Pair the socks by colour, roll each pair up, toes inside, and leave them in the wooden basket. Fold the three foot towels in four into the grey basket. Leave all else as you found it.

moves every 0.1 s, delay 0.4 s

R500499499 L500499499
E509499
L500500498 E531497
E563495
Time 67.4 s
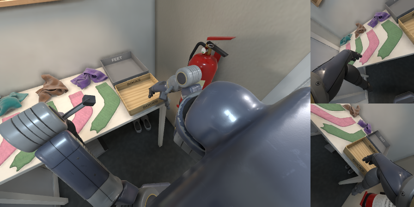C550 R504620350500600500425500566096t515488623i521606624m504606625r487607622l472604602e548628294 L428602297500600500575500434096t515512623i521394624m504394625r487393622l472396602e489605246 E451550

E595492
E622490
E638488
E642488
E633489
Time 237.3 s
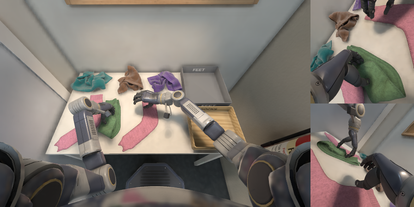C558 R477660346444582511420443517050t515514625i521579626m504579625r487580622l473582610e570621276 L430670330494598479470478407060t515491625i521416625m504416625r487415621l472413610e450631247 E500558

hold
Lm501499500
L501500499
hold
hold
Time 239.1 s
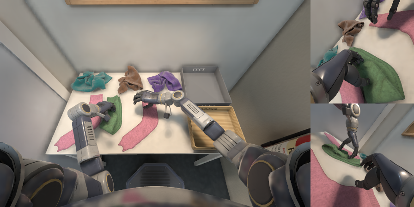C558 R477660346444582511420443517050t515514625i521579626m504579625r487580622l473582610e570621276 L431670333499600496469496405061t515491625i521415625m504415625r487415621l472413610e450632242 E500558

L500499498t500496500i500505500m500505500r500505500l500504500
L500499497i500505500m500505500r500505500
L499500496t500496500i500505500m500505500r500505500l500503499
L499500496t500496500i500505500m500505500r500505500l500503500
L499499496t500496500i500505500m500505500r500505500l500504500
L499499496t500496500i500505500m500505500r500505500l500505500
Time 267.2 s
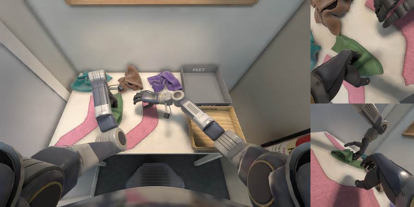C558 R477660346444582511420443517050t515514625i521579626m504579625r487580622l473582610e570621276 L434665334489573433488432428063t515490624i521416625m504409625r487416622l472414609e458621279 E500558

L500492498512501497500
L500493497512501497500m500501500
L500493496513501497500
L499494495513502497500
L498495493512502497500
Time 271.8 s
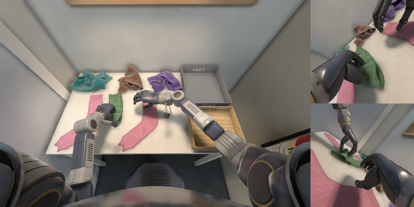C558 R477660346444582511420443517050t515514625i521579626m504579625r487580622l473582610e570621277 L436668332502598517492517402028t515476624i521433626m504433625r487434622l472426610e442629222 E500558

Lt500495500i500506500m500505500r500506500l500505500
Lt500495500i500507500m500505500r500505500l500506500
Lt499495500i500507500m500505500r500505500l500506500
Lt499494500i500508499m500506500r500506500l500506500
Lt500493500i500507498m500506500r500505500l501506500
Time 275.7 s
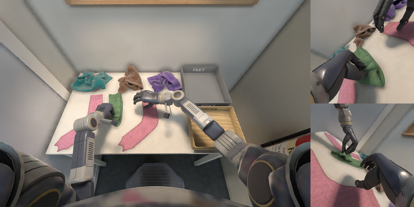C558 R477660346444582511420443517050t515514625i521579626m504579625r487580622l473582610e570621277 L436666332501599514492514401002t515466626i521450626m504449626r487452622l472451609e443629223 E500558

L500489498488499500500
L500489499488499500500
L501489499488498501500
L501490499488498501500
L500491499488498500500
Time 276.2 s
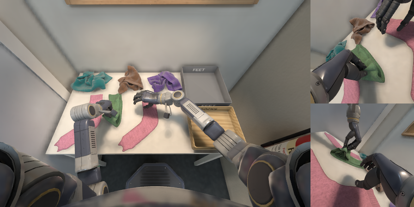C558 R477660346444582511420443517050t515514625i521579626m504579625r487580622l473582610e570621277 L435660330500600493495493400002t515467626i521450625m504449626r487453622l472451609e448631236 E500558

L500492500488498500500e512493531
L500492500489499501500e511493528
L501494500492500501500
L500497500494499500500
L500498499
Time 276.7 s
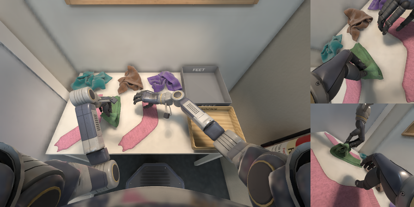C558 R477660346444582511420443517050t515514625i521579626m504579625r487580622l473582610e570621276 L435655329500596471499471404002t515467626i521451625m504449626r487453622l472451609e454631253 E500558

hold
hold
hold
hold
hold
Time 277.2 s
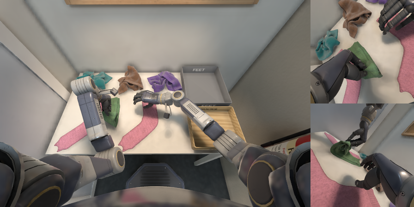C558 R477661346444582511420443517050t515514625i521579626m504579625r487580622l473582610e570621276 L435652329501591458501458409002t515467626i521451625m504449626r487453622l472451609e457628262 E500558

L500501500498500500500
L500502501495500500500
L500503503492499500500
L500505505489498500500
L501506506488498500500
L500507506488499500500
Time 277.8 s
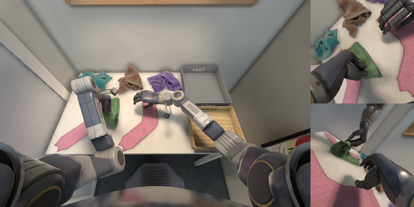C558 R477660346444582511420443517050t515514625i521579626m504579625r487580622l473582610e570621276 L435653329501590456501456410002t515467626i521451625m504449626r487453622l472451609e457628263 E500558

L500507507491499500500
L500507507493498500500
L500507507495499500500
L500507508497499500500
L500508510498499500500
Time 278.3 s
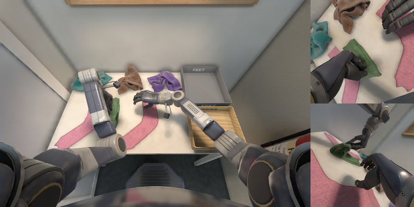C558 R477661346444582511420443517050t515514625i521579626m504579625r487580622l473582610e570621276 L435656331502579438502438421002t515467626i521451625m504449625r487453622l472451609e458624274 E500558

L499509510498499500500
L499508510498498500500
L500508509
L500508509500499500500
L500508508500499500500
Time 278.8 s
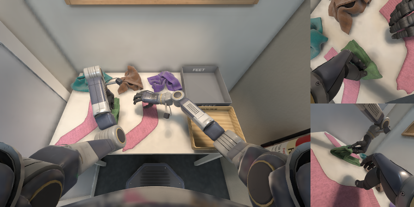C558 R477661346444582511420443517050t515514625i521579626m504579625r487580622l473582610e570621276 L435660336504573432504432427001t515467626i521451625m504449625r487453622l472451609e457620281 E500558

L500508507
L500508507
L500506505
L499503503501499500500
L500501501
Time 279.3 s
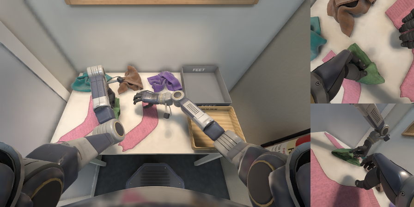C558 R477661346444582511420443517050t515514625i521579626m504579625r487580622l473582610e570621276 L435665342506572431506430428001t515467626i521451625m504449625r487453622l472451609e456617286 E500558

hold
hold
L500500499
hold
hold
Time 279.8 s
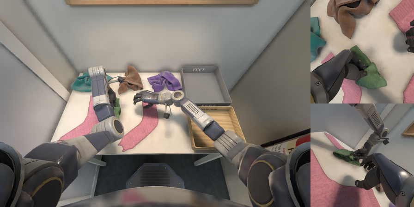C558 R477661346444582511420443517050t515514625i521579626m504579625r487580622l473582610e570621276 L435667344507572431506431428001t515467626i521451625m504449625r487453622l472451609e455615288 E500558

hold
L500498496499501500500
L500498494
L500498492499502500500
L500497490498503500500
L500497489498503500500
L500499488498503500500
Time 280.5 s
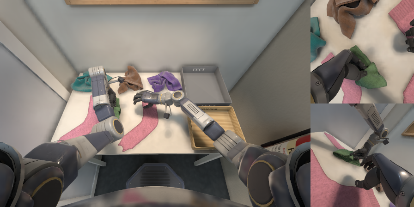C558 R477661346444582511420443517050t515514625i521579626m504579625r487580622l473582610e570621276 L434667344506572431506430428001t515467626i521451625m504449625r487453622l472451609e455615288 E500558

L500500487499503500500
L500500488500503500500
L500501488500504500500
L500501489500504500500
L500501491
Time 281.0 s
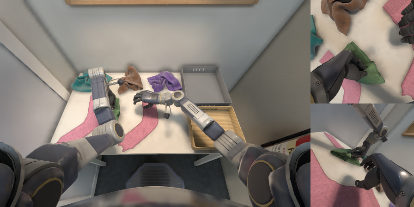C558 R477661346444582511420443517050t515514625i521579626m504579625r487580622l473582610e570621276 L434667339503570429503429430001t515467626i521451625m504449625r487453622l472451609e455618285 E500558

L500501494500501500500
L500501496
hold
hold
L500499501501500500500
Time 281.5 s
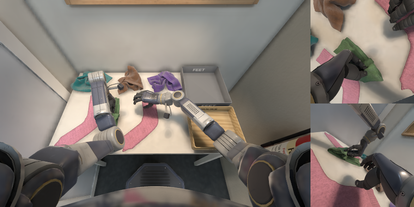C558 R477660346444582511420443517050t515514625i521579626m504579625r487580622l473582610e570621276 L434667333498570429499428430001t515467626i521451625m504449625r487453622l472451609e456621280 E500558

L500500504502499500500
L500500506503498500500
L501500507504497500500
L501500508505497500500
L501500508504497500500
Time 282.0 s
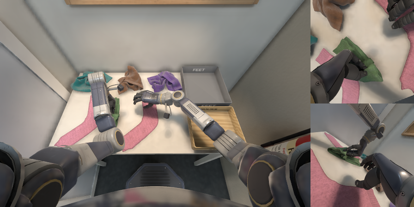C558 R477661346444582511420443517050t515514625i521579626m504579625r487580622l473582610e570621276 L434668333498570429498429430001t515467626i521451625m504449625r487453622l472451609e456621279 E500558

L500500507504498500500
L500501505503498500500
hold
hold
L500499499
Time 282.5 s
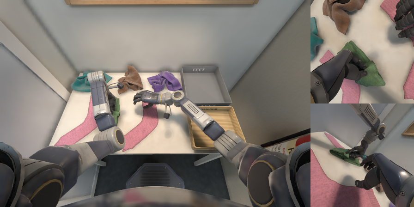C558 R477660346444582511420443517050t515514625i521579626m504579625r487580622l473582610e570621276 L434668338502575434502434425001t515467626i521451625m504449625r487453622l472451609e456621280 E500558

hold
Li499507497
Lt501486496i499503499m500500499r500497500l499497501
L500499498t501495498i500494501m500493500r500494499l499492501
Lt501501499i500489501m500489500r500489500l500486501
Lt501503499i500487500m500490500r501492500l500490500
Lt500504499i500487499r500491500
Li500494499m500498500r500494500l501497499
Li500499500
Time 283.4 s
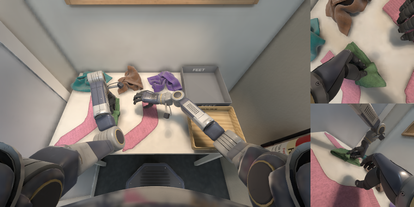C558 R477661346444582511420443517050t515514625i521579626m504579625r487580622l473582610e570621276 L434668339503577436503436423003t514466625i521450626m504447625r487450621l472447610e456621280 E500558

Li500502500
L501498499t500499500i500501500r500502500l500501500
L501498498t500495499i500502499m500501499r500504500l500504500
L500498497t501491498i500504499m500502499r500504500
L500498497t501492498i500503499
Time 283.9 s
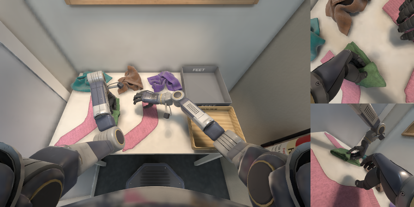C558 R477661346444582511420443517050t515514625i521579626m504579625r487580622l473582610e570621276 L434668339503577436503436423017t515469624i521436625m504437625r488437622l473436609e456621280 E500558

Lm500502500
Lr500501500l500501500
L500499498t500500501
Lt500502501i500499500r500501500
Lt499503501r500501500l500501500
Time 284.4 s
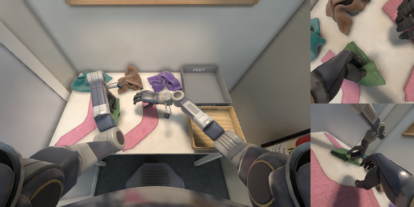C558 R477661346444582511420443517050t515514625i521579626m504579625r487580622l473582610e570621276 L434668338503577436503436423007t516462622i521440624m504439624r488441622l473440609e456621279 E500558

Li500499501r500501500
Lt500502501r500501500
Lt500502501i500499501m500500501
L500498502t500504501i500497500m500497501r500497500l500497501
L500496505t500512501i500490501m500489501r500487501l499488501
L500493506502501500500t500518500i500484500m500486500r500483500l499483501
L500489506505501500500t500517500i500486500m500486500r500482500e504498502
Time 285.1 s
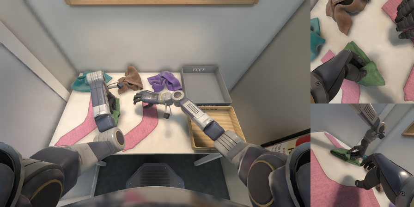C558 R477661346444582511420443517050t515514625i521579626m504579625r487580622l473582610e570621276 L434668338503577436503436423010t515464624i521439625m504440625r488443622l472441609e456621279 E500558

L500483505509501500500m500490500r500490499l501488499
L501480503511502500500r500494500
L500484500512503500500i500499500
L500490498513503500500
L500494496514503499500
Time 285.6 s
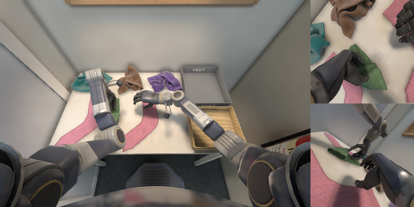C558 R477661346444582511420443517050t515514625i521579626m504579625r487580622l473582610e570621276 L434664341502580440502440420044t515483624i521423626m504424626r487424622l471424610e457620280 E500558

L500496494515504499500
L500497491515504499500
L500498489515503498500
L500498488515503498500
L499498487515504498500
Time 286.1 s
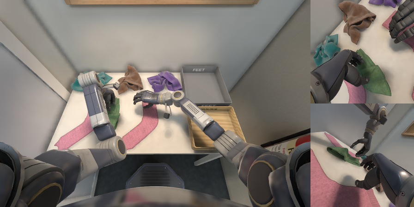C558 R477661346444582511420443517050t515514625i521579626m504579625r487580622l473582610e570621276 L434658342500592462497462408050t515486624i521421626m504420626r487420622l472418609e458625272 E500558

L499499485515504499500
L499499483515503499500
L500499482515503498500
L500500481514503498500
L500500483511503499500
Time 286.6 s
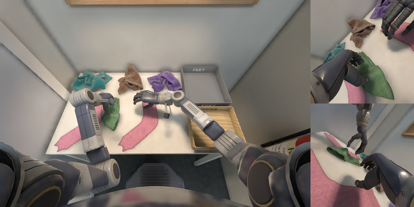C558 R477661346444582511420443517050t515514625i521579626m504579625r487580622l473582610e570621276 L434657337500599490490490401050t515486624i521421626m504420626r487420622l472418609e454631252 E500558

L500500487508502499500
L500500492505501499500
hold
hold
L500501503499501500500t500497500i500502500m500502500r500502500l500502500
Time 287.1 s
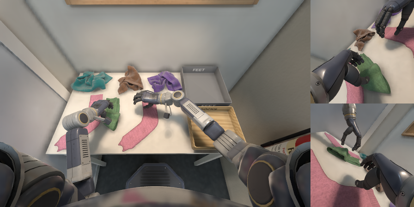C558 R477660346444582511420443517050t515514625i521579626m504579625r487580622l473582610e570621277 L434657330502599515484515402050t515486624i521421626m504420626r487420622l472418609e444630226 E500558

L500502506498501501500i500501500m500501500r500505500l500505500
L500504509497501501500t500493499i500504499m500502499
L499506510496501501500t500499500i500501500m500501500
L499507510496501501500t500496500i500503500m500502500
L500508508496502501500t500500501m500503500
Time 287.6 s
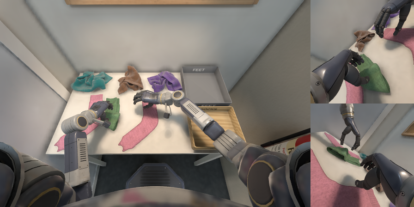C558 R477661346444582511420443517050t515514625i521579626m504579625r487580622l473582610e570621277 L434658330503599517483517403048t515485624i521422626m504421626r487421622l472419609e443629222 E500558

L500509503t500497500m500501500
L500510500499501500500t500501500m500502500
L500511499
L500511499
L500510499
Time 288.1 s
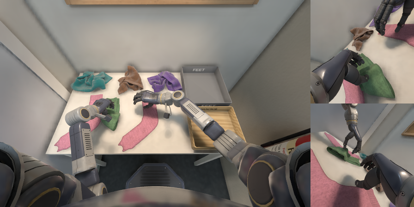C558 R477661346444582511420443517050t515514625i521579626m504579625r487580622l473582610e570621276 L433661334502599510480510402040t515480624i521425625m504424625r487425622l472423609e447631233 E500558

L501507499
L501503499
hold
hold
Lt500496500i500504500m500504500r500505500l500504500
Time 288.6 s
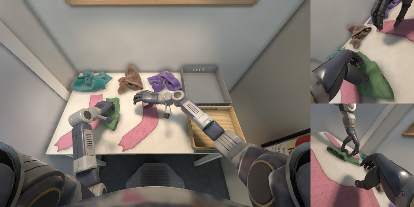C558 R477661346444582511420443517050t515514625i521579626m504579625r487580622l473582610e570621276 L433668334502600509480509403040t515481624i521426625m504426625r487425622l472423609e447631232 E500558

Lt500495500i500505500m500505500r500506500l500505500
Lt500495500i500505500m500505500r500506500l500505500
Lt500496500i500505500m500505500r500506500l500505500
Lt500496500i500505500m500505500r500506500l500505500
Lt500495500i500505500m500505500r500506500l500505500
Lt500495500i500505500m500505500r500506500l500505500
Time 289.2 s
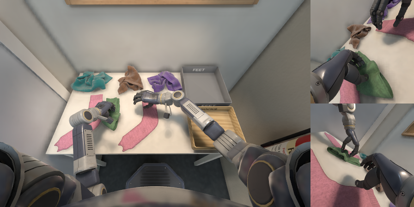C558 R477661346444582511420443517050t515514625i521579626m504579625r487580622l473582610e570621277 L433668334502600509479509403032t515477624i521430625m504430625r487430622l472427609e447631232 E500558

Lt500495500i500505500m500505500r500506500l500505500
Lt500495500i500505500m500505500r500506500l500505500
Lt500495500i500505500m500505500r500506499l500505500
Lt500494500i500505500m500505500r500506499l501505500
Lt500494500i500506500m500505500r500506500l501505500
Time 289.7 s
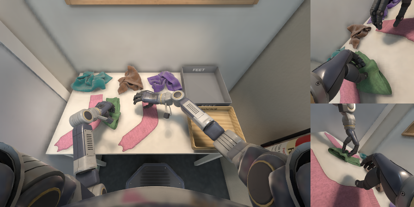C558 R477661346444582511420443517050t515514625i521579626m504579625r487580622l473582610e570621277 L433668334502600509480509403020t515472625i521437625m504437625r487438622l472434609e447631232 E500558

Lt500494500i500506500m500506500r500505500l500505500
Lt500493499i500506499m500506499r500505500l500505500
Lt499492499i500507498m500506499l500505500
Lt499495499i500507498m500507499l500505500
Lt500493498i500503499m500502499l500504500
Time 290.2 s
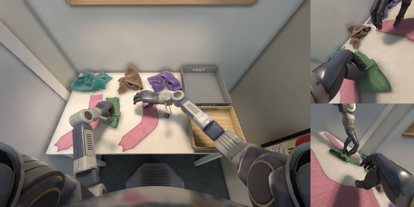C558 R477661346444582511420443517050t515514625i521579626m504579625r487580622l473582610e570621277 L433668334502600509480509403005t515465625i521445626m504445626r487449622l473443609e447631232 E500558

Lt500487496i499505498m500504497
Lt501482495i499507498m500505497
Lt501481494i499509497
hold
L500500499
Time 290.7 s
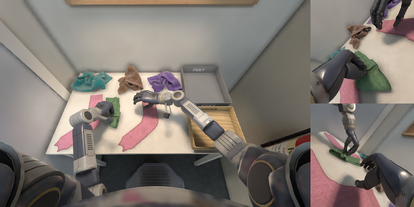C558 R477661346444582511420443517050t515514625i521579626m504579625r487580622l473582610e570621277 L433668334502600509479509403002t515466626i522449626m504448627r487452622l472450609e447631232 E500558

hold
hold
L500501499
hold
hold
L501500498
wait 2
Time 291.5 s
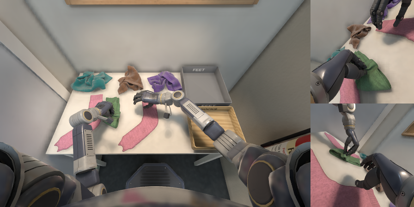C558 R477661346444582511420443517050t515514625i521579626m504579625r487580622l473582610e570621277 L433668334502600509480509403001t516463626i522448626m503447627r487452622l472451609e447631232 E500558

L500501499
hold
hold
hold
hold
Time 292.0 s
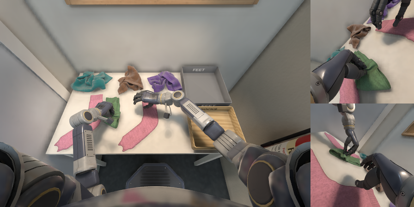C558 R477661346444582511420443517050t515514625i521579626m504579625r487580622l473582610e570621277 L433669334502600509479509403001t515463626i522448626m503447627r487452622l472451609e446631232 E500558

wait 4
L500497498498501501500
L500493496497502501500
L500489495496504501500
L500487494494505502500
L499486493493506502500
L499487491492506502500
L499488490493506503500
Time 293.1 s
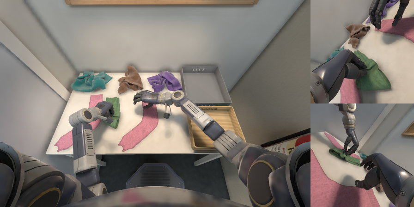C558 R477661346444582511420443517050t515514625i521579626m504579625r487580622l473582610e570621277 L433668333501600506478506403001t516463626i522448626m503447627r487452622l472451609e447631233 E500558

L499489489493507503500
L498490488494507502500
L498491487494506502500
L498492486494506502500
L498493485495507503500
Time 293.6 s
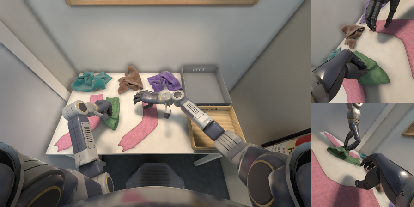C558 R477661346444582511420443517050t515514625i521579626m504579625r487580622l473582610e570621276 L433661329497600494468493406001t516463626i522448626m503447627r487453622l472451609e450632241 E500558

L497495484495507503500
L497496484495506502500
L497498485495506502500
L497499485495506503500
L497500485495505504500
